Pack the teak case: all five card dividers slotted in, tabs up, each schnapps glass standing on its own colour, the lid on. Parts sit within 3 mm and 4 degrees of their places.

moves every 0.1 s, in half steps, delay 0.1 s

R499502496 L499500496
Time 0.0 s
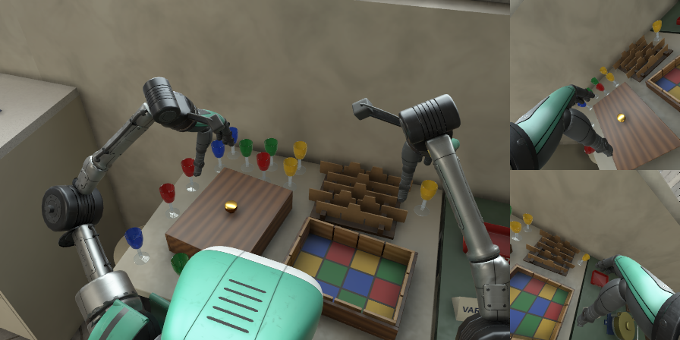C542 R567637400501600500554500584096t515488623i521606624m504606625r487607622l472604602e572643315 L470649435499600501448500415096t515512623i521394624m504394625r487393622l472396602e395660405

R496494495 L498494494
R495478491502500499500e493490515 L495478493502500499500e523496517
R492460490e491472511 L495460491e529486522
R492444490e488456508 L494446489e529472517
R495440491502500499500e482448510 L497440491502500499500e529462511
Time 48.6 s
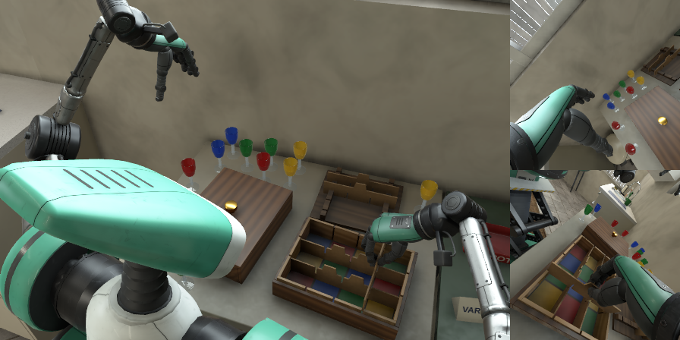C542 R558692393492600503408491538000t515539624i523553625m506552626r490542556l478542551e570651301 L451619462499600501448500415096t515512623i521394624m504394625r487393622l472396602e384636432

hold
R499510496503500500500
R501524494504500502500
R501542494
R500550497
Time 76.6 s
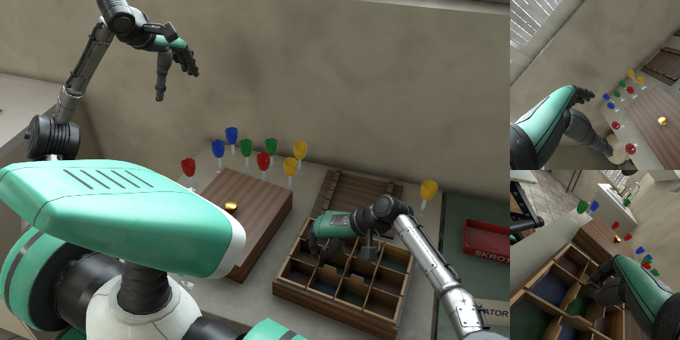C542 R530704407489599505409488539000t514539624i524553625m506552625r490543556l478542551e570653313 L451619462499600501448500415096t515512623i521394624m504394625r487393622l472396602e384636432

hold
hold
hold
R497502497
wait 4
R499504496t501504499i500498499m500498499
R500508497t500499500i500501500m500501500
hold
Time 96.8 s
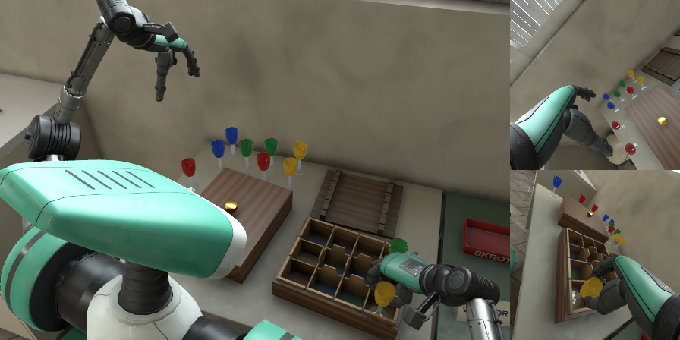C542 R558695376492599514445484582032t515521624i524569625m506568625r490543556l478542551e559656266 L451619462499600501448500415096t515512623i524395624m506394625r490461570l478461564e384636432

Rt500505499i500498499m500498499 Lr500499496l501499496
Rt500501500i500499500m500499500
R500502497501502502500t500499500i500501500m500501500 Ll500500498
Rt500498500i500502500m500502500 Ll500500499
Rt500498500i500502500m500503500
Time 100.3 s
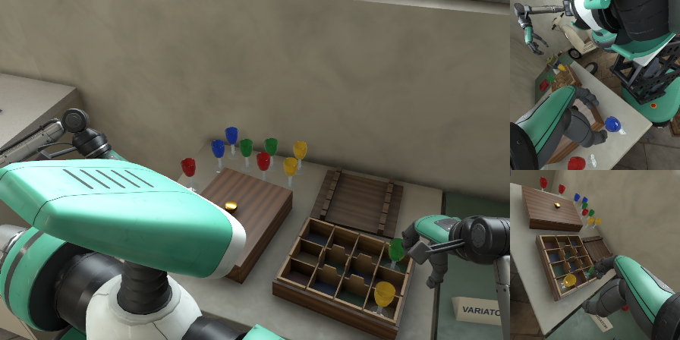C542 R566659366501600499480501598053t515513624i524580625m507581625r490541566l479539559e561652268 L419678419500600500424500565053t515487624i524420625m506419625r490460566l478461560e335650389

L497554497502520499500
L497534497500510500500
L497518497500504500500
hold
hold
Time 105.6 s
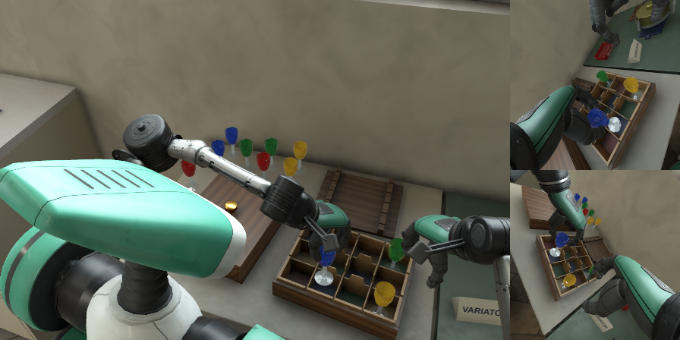C542 R566659366501600499480501598053t515513624i524580625m507581625r490541566l479539559e561652268 L529674389501600500418501443033t515478624i524432625m507430626r490457556l478458550e439634424

hold
hold
L503520497506500501500
L507542499511500501500
L506566498
L502576499
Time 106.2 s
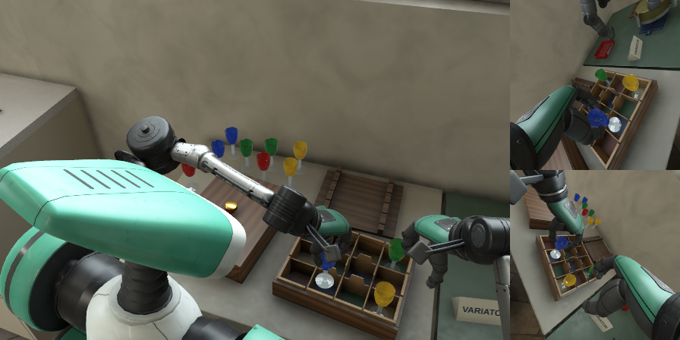C542 R566659366501600499480501598053t515513624i524580625m507581625r490541566l479539559e561652268 L530680390500600505417503444033t515478624i524432625m507430626r490457556l478458550e440635424

L497564497
L496542498e499522506
L497522497
L499512498
hold
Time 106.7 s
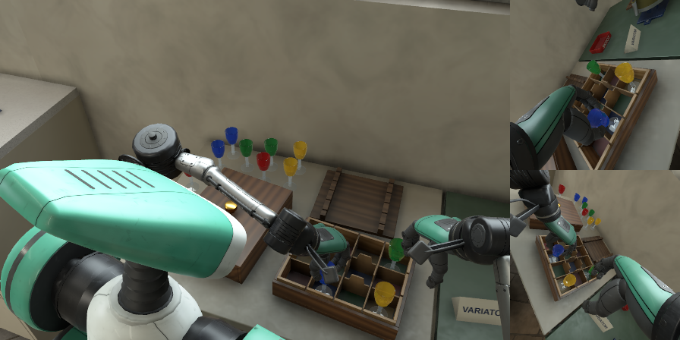C542 R566659366501600499480501598053t515513624i524580625m507581625r490541566l479539559e561652268 L530691390500600506418503444033t515478624i524432625m507430626r490457556l478458550e441641425

L499504498t501490498i499504499m499505498
hold
hold
Lt502491498
hold
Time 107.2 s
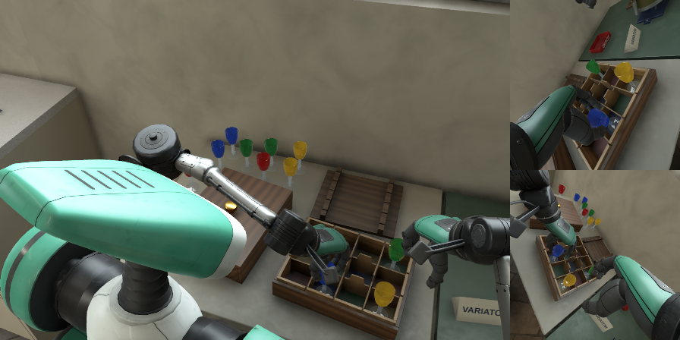C542 R566659366501600499480501598053t515513624i524580625m507581625r490541566l479539559e561652268 L530692390500600505418503444032t515478624i523432625m506430625r490457556l478458550e441641425

Lt501494499i500503499m500504499
Lt500498500i500501500m500501500
L497502497500502500500t499500500i500499500m500499500
Lt500501500i500498500m500498500
Lt500502500i500498500m500498500
Lt500503500i500498500m500498500
L499498498t500506500i500493500m500494500r500501501l500501501
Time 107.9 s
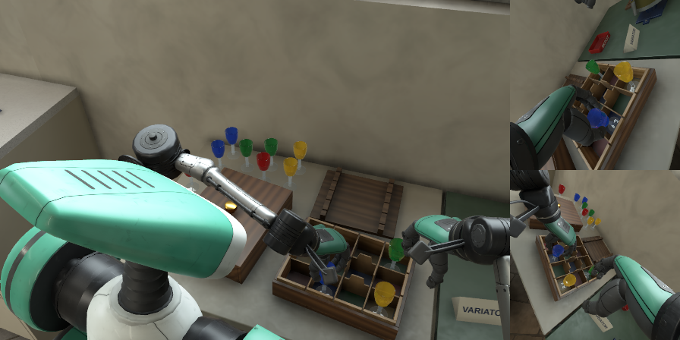C542 R566659366501600499480501598053t515513624i524580625m507581625r490541566l479539559e561652268 L530692390500600505417503444037t515480624i524429625m506427625r490457556l478458550e441641425

L497476497t500507500i500490500m500492500r500501502l501503503
L491452502500504500500r500502506l500501504
L468440518500512500500r500501504l501502504
L442442537498520501500l500501505
L419462553498524501500r500502503e393508546
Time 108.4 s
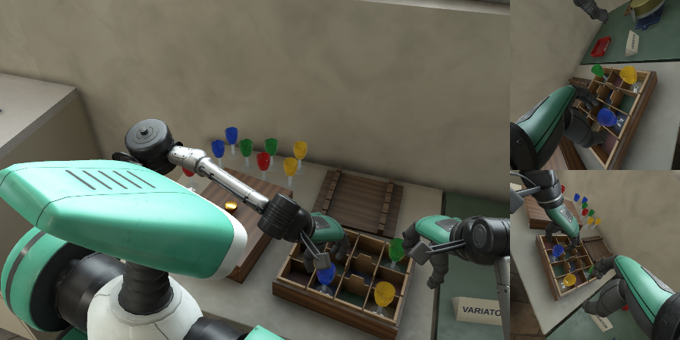C542 R567659366501600499480501598053t515513624i524580625m507581625r490541566l479539559e561652268 L527683392500600506414503449053t515487624i524420625m506419625r490459561l478460555e438638426

L406484562498524501500r500502503l500500504e373518544
L401498566498524501500r500501503l501500502e366528535
L403500564498524501500r500500502
L403502564498524501500
L401502566498522501500r500499501
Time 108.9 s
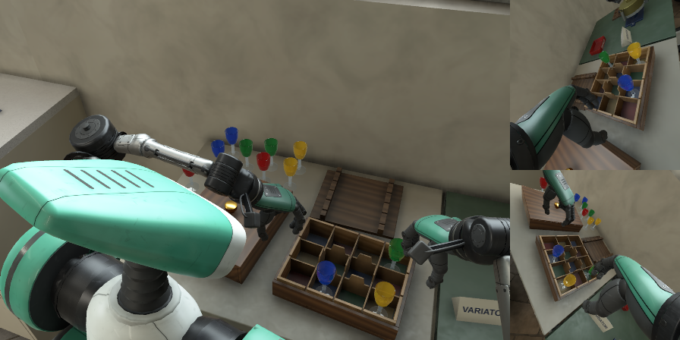C542 R566659366501600499480501598053t515513624i524580625m507581625r490541566l479539559e561652268 L503679408500600504405502468053t515488624i524419625m506419625r490461564l479461559e406641435

L401500566498522501500r500499501
L402500567498522501500e386526472
L402500567498524501500
L402500567498524501500r500500501
L402500567498524501500
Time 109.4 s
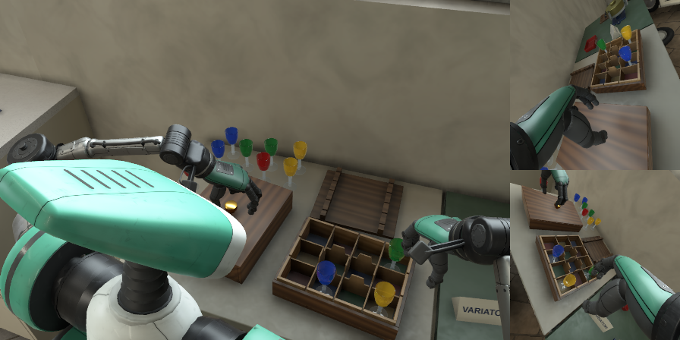C542 R566659366501600499480501598053t515513624i524580625m507581625r490541566l479539559e561652268 L478680425500600503401501488053t515488624i524419625m506419625r490460565l479461559e373648430

L401500568498522501500
L401500568498522501500
L402500567498524501500
L402500567500524500500
L402502567501524502500
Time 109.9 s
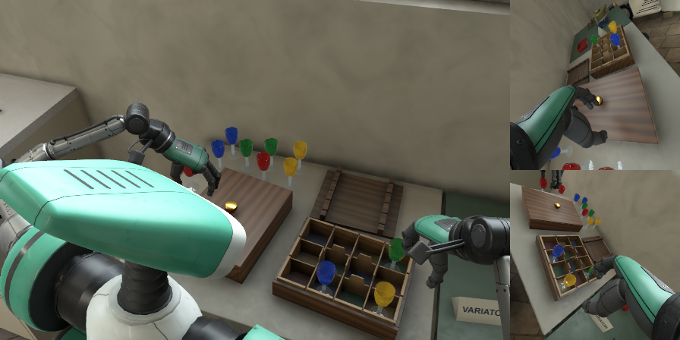C542 R566659366501600499480501598053t515513624i524580625m507581625r490541566l479539559e561652268 L454679443500600501400500509053t515488624i524419625m506419625r490460566l479461559e353652416

L406510565500524503500
L413518558498524501500
L442530540498518501500
L471538518501512502500
L491530502501506502500
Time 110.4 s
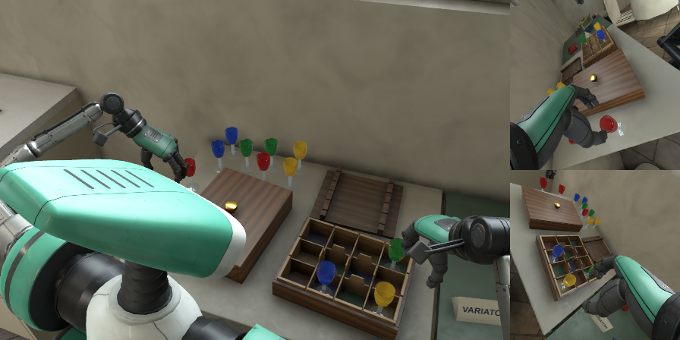C542 R566659366501600499480501598053t515513624i524580625m507581625r490541566l479539559e561652268 L434684456500600500404500526053t515488624i524419625m506419625r490460566l479461559e347653411

L496514498
hold
L499502498
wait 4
L497518497502502499500
L495536497t500497500i500503500m500503500
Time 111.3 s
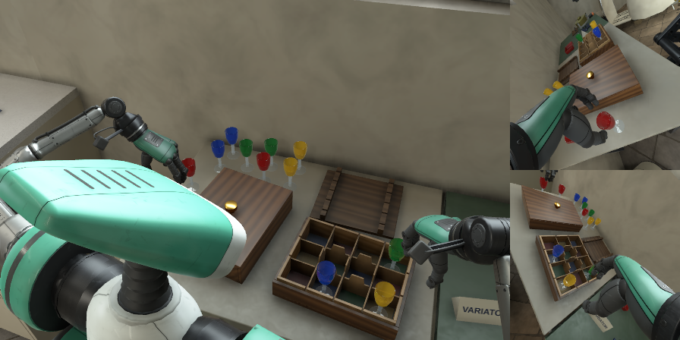C542 R566659366501600499480501598053t515513624i524580625m507581625r490541566l479539559e561652268 L434686457500600500404500528053t515488624i524419625m506419625r490460566l479461559e347653410

L493544498t500494500i500505500m500505500
L496540498i500505500m500505500
L497526497t500496500i500505500m500505500
Lt500496500i500505500m500505500
Li500505500m500505500
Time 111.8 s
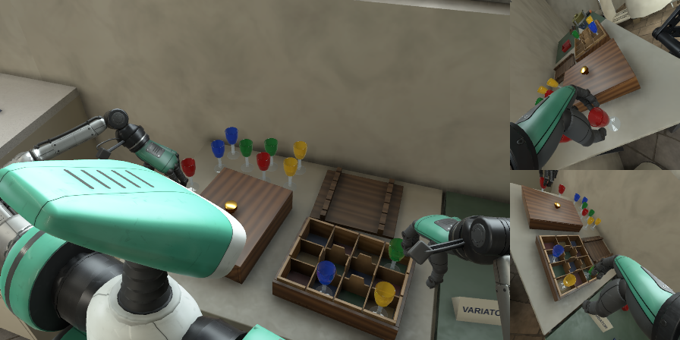C542 R566659366501600499480501598053t515513624i524580625m507581625r490541566l479539559e561652268 L433695457500600500404500529043t515482624i524425625m506425625r490460566l479461559e346654409

Lt500496500i500505500m500505500
Lt500496500i500505500m500505500
L499496498i500505500m500505500
L499478498500504500500t500498500i500501500m500501500
L502456496500508500500t500493499i500502499m500502498r500500498l500500499
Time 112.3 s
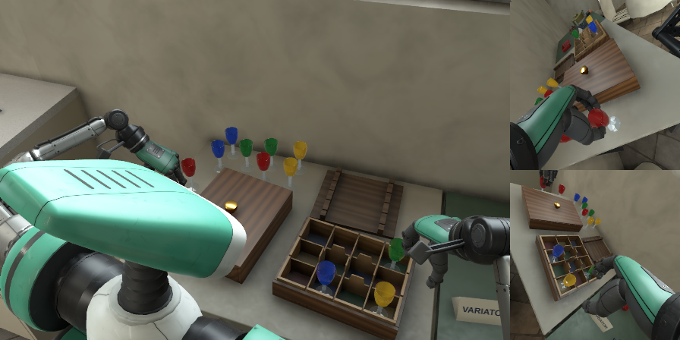C542 R566659366501600499480501598053t515513624i524580625m507581625r490541566l479539559e561652268 L433695457500600501404500529034t515480624i524431626m506431626r490460566l479461559e346654409

L510430490502518499500t501487498i499504499m500504498r500500497l500500497
L520414481500528500500t501487497i499505498m500506497l501500497e550492555
L539416468500534500500t501487497i499507498m500507498r500500497
L555428457500536500500r500500497l501499497
L571454444500536500500
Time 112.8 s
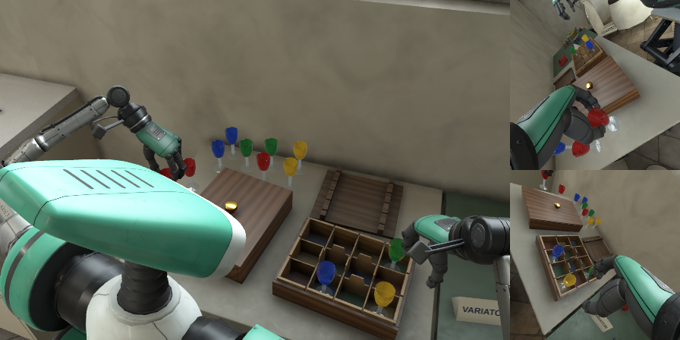C542 R566659366501600499480501598053t515513624i524580625m507581625r490541566l479539559e561652268 L437678454500600501411500546032t515478624i524431625m506431625r491460563l479461556e352652416

L580474437500536500500i499507499r500500497
L585490433500534500500r500500497l500500498e585494557
L586498432500532500500e589494551
L586500432500530500500e593496548
L588500431499530498500r499499498l500499499e601498544
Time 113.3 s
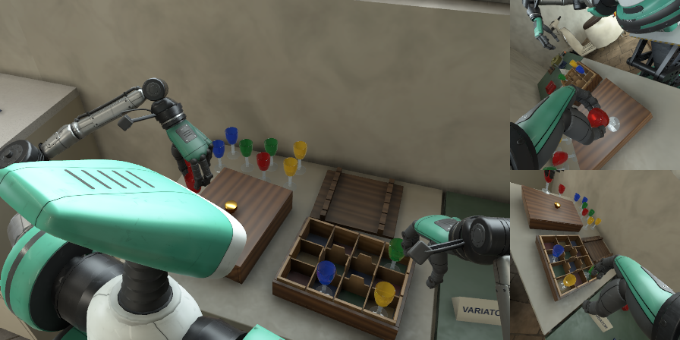C542 R566659366501600499480501598053t515513624i524580625m507581625r490541566l479539559e561652268 L458671439500600501429499570031t515478624i524431625m506431625r491460559l479460553e368650427

L586502432499530498500e607498539
L586502432500532500500e615498533
L586500432500532500500e618496525
L586500432499530498500r500498499l500499499e619498516
L588500433500530497500e622498506
